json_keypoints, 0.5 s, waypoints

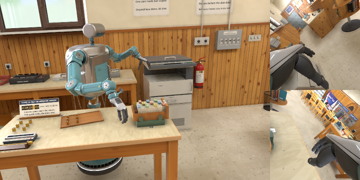R 574 -507 107, 0 1 -100, 85 -53 0, 26, tips 15 26 124, 21 67 125, 4 67 125. L 345 470 220, 0 0 -100, -85 -52 0, 96, tips 15 12 123, 21 -106 124, 4 -106 125. Base. Camera 1101 -1473 631, -39 87 -30, 92 40 -5
{"right": {"points": [573.7, -508.0, 227.3, 554.4, -494.9, 107.3, 593.4, -519.5, 107.2], "thumb": [15.4, 26.1, 124.4], "index": [21.3, 67.2, 125.2], "middle": [4.4, 67.2, 125.1]}, "left": {"points": [345.0, 469.8, 339.5, 295.8, 440.0, 219.3, 394.9, 500.2, 219.7], "thumb": [15.2, 12.0, 123.1], "index": [21.2, -105.7, 124.2], "middle": [4.1, -106.2, 125.3]}, "base": [0.0, 0.0, 0.000]}

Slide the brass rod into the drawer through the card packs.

{"right": {"points": [573.5, -507.6, 199.3, 554.2, -494.9, 79.2, 593.5, -519.5, 79.3], "thumb": [15.4, 26.2, 124.4], "index": [21.3, 66.7, 125.2], "middle": [3.5, 67.3, 125.0]}, "base": [0.1, -0.1, 0.001]}
